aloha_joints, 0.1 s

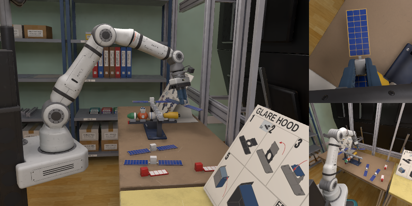R joints 15 28 84 -17 63 72, 628 -215 153, 5 -29 -96, -99 -16 0, 17. Torso joints 357. Base. Camera -297 -1170 429, 60 77 -21, 79 -61 2
[0.265, 0.480, 1.458, -0.300, 1.096, 1.264, 0.16, 0.357, 0.000, 0.000, 0.000]

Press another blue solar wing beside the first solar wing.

[0.205, 0.362, 1.614, -0.270, 0.995, 1.075, 0.00, 0.357, 0.000, 0.000, 0.000]
